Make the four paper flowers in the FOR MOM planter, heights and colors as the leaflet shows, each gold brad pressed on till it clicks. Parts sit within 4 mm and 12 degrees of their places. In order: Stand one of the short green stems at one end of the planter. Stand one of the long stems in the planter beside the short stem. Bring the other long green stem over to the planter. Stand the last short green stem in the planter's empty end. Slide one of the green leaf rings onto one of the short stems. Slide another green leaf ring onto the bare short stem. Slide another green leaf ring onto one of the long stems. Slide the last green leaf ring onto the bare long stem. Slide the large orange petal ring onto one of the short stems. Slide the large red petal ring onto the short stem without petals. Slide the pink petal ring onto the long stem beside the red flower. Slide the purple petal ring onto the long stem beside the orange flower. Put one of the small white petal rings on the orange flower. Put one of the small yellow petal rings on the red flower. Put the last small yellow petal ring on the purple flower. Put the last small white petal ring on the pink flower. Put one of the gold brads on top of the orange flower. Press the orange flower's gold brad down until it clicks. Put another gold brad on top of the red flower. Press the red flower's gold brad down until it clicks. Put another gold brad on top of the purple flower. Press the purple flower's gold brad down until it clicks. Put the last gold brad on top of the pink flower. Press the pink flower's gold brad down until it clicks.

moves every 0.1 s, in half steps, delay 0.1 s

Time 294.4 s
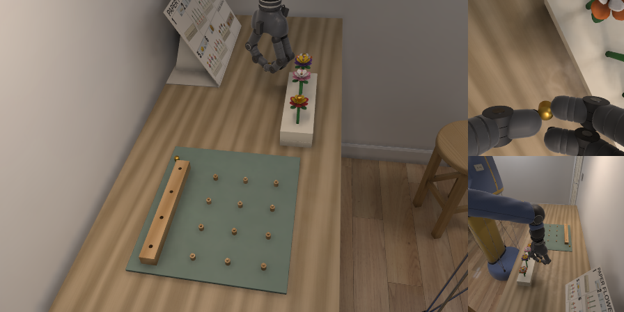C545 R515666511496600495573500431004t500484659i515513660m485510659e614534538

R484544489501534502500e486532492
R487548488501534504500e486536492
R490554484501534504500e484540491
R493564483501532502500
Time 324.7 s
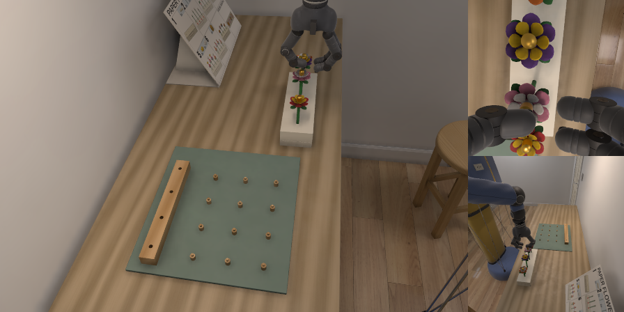C545 R542652490500600500599500484019t500478659i515520660m485520661e627525542

R504444570t500476517i500525517m500525517
R504440578t500472515i500528514m500527514
R502440578t500479509
R500442575e534478504
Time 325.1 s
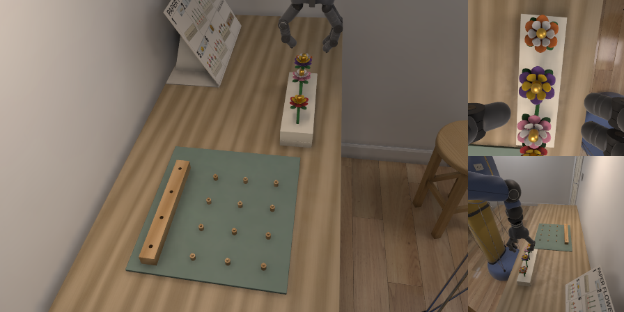C545 R543642503500600499599500484069t500455671i515546674m485547675e638521544

R502444570e529476502
R502454555e517472499
R503468539m500501500e507472498
R501476523e502482499
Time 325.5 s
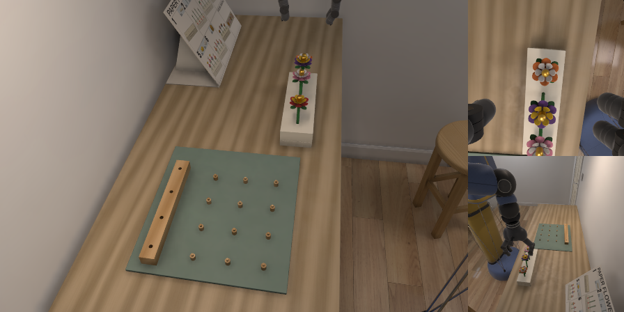C545 R543630521500600499599500484099t500438676i515560678m485560678e644515545

R501486511e501490498
R501494502e498502499
Re498502499
hold
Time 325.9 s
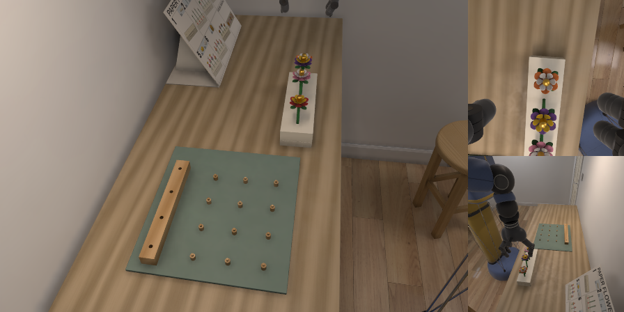C545 R543627525500600499599500484099t500439676i515560678m485560678e645512545

hold
hold
hold
hold
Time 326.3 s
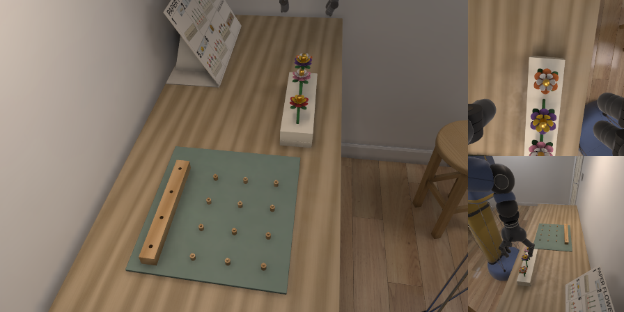C545 R543627525500600500599500484099t500439676i515560678m485560678e645512544

hold
hold
hold
hold
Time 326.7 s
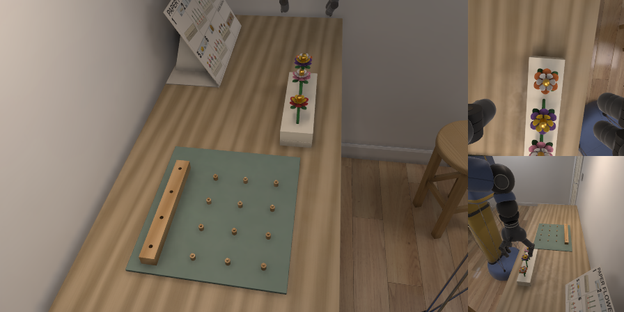C545 R543627525500600500599500484099t500439676i515560678m485560678e645512544

hold
hold
hold
hold
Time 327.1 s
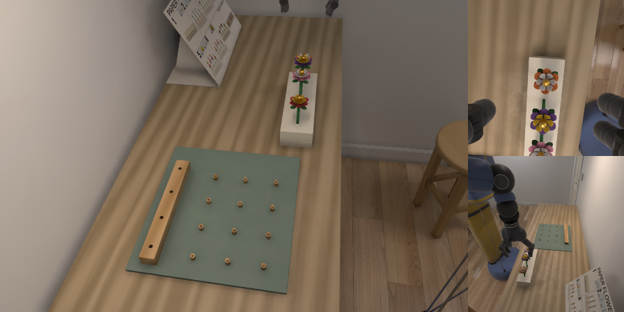C545 R543627525500600500599500484099t500439676i515560678m485560678e645512544

done
